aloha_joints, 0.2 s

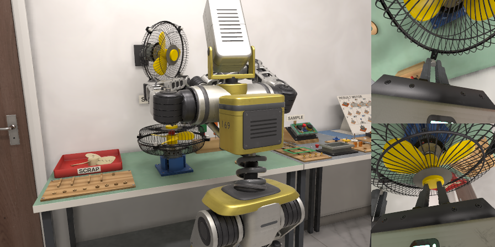R joints 116 16 -102 116 -103 56 -116, 401 79 226, 43 41 -80, -69 72 0, 20. L joints 98 -4 -88 47 95 -97 10, 536 -29 202, 1 0 -100, 66 75 1, 12. Torso joints 379. Base. Camera -711 476 407, 91 -37 -16, -38 -92 -4
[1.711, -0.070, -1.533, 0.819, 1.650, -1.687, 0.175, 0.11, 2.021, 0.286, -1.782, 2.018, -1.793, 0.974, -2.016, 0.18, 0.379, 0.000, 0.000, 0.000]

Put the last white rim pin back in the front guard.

[1.711, -0.072, -1.532, 0.811, 1.650, -1.687, 0.169, 0.00, 2.002, 0.272, -1.800, 2.005, -1.792, 0.970, -2.023, 0.18, 0.378, 0.000, 0.000, 0.000]
